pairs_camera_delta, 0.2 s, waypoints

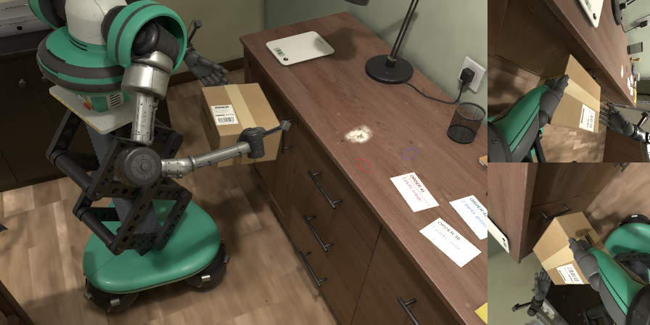R -2 -143 1443, -36 -73 58, 24 52 82, 31, tips 55 104 74, 26 144 97, 2 155 100, -18 143 100, -40 123 85. L -118 -289 1618, 26 75 -61, -68 -30 -66, 29, tips 55 -104 74, 26 -143 97, 2 -153 102, -19 -140 103, -40 -123 85. Camera 1764, -3 -70 -71

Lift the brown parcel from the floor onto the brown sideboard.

R: position x=-6 y=-46 z=-42 rotation rx=+7.2 ry=-3.0 rz=-0.1 grip=-15 thumb thumb_x=+1 thumb_y=+0 thumb_z=+1 index index_x=+0 index_y=-1 index_z=+0 middle middle_x=+4 middle_y=-29 middle_z=+23 ring ring_x=+1 ring_y=+1 ring_z=-2 little little_x=+0 little_y=+0 little_z=+0 | L: position x=-4 y=-30 z=-53 rotation rx=-4.0 ry=+5.0 rz=+2.6 grip=-15 thumb thumb_x=+0 thumb_y=+0 thumb_z=+0 index index_x=+0 index_y=+0 index_z=+0 middle middle_x=+4 middle_y=+18 middle_z=+16 ring ring_x=+2 ring_y=+10 ring_z=+8 little little_x=+0 little_y=+0 little_z=+0
